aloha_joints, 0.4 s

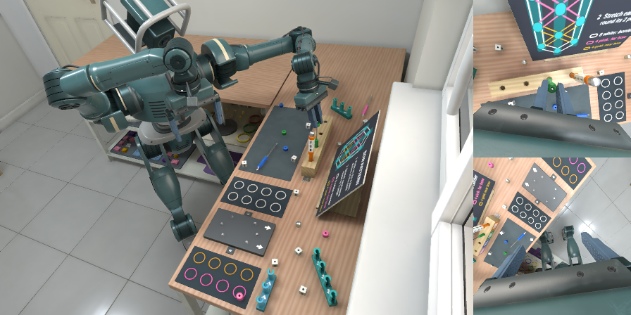R joints 134 13 -102 79 -48 97 -116, 416 -17 1100, 0 0 -100, 0 -100 0, 110. L joints 85 83 -71 121 84 -91 53, 407 383 917, 29 6 -96, 28 -96 2, 17. Torso joints 272. Base. Camera 1105 -186 1638, -68 25 -69, 46 88 -13
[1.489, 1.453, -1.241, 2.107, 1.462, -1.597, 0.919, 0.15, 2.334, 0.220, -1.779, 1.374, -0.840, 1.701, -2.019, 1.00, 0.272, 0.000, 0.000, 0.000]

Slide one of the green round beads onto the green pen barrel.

[1.384, 1.454, -1.303, 2.117, 1.366, -1.486, 0.938, 0.00, 2.333, 0.220, -1.779, 1.374, -0.840, 1.701, -2.018, 1.00, 0.272, 0.000, 0.000, 0.000]
